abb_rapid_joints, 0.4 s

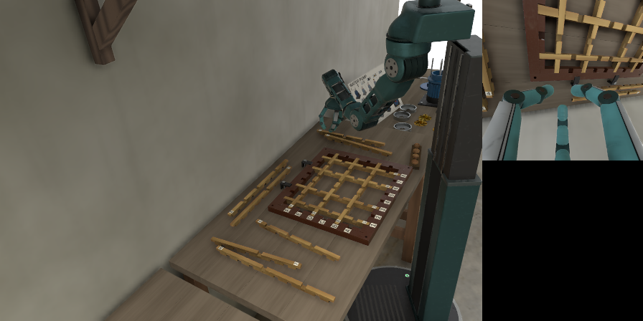R joints 64 31 87 -23 -112 -109, 286 -403 179, 26 18 -95, 77 56 31, 34, tips 0 -26 152, 22 13 152, -22 13 152. Torso joints 811. Base. Camera 423 1287 1072, 15 -84 -52, -99 -10 -12
MoveAbsJ [63.6,30.7,87.0,-23.1,-112.0,-109.2], vmax, fine, tool0;
g_MoveTo 34.2;
Set_thumb [0.0,-25.7,152.2];
Set_index [21.7,12.5,152.3];
Set_middle [-22.1,12.7,152.3];
Set_torso [810.5];
Set_base [0.0,0.0,0.0];

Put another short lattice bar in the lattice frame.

MoveAbsJ [66.2,27.0,85.3,-0.9,-111.8,-82.8], vmax, fine, tool0;
g_MoveTo 34.1;
Set_thumb [0.0,-25.8,152.9];
Set_index [21.4,12.9,152.4];
Set_middle [-22.4,12.6,151.8];
